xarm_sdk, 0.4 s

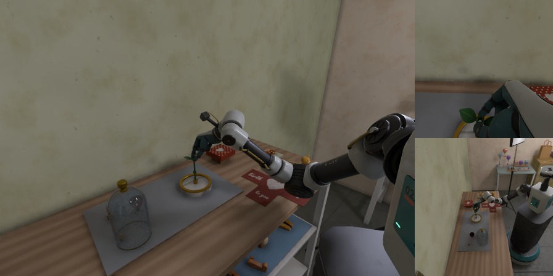R 572 -396 157, 43 33 -84, 60 -80 -1, 3, tips 15 33 124, 16 57 125, 7 45 63, -10 43 56, -22 41 51. Base. Camera 321 293 540, 25 -89 -38, -97 -26 -3
arm.set_servo_cartesian([572.1, -395.7, 156.6, -179.6, -32.6, 36.6])
arm.set_gripper_position(29)
arm.move_thumb(15.4, 32.7, 123.9)
arm.move_index(16.3, 57.1, 125.3)
arm.move_middle(6.8, 44.9, 63.2)
arm.move_ring(-10.0, 42.6, 55.9)
arm.move_little(-21.8, 41.5, 51.3)
base.move(0.0, 0.0, 0.0)

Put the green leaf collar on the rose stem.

arm.set_servo_cartesian([572.8, -396.2, 145.5, -179.6, -32.7, 36.5])
arm.set_gripper_position(1)
arm.move_thumb(16.6, 43.6, 120.8)
arm.move_index(17.5, 47.3, 122.0)
arm.move_middle(6.7, 44.3, 63.7)
arm.move_ring(-10.1, 42.8, 55.6)
arm.move_little(-21.2, 41.1, 51.7)
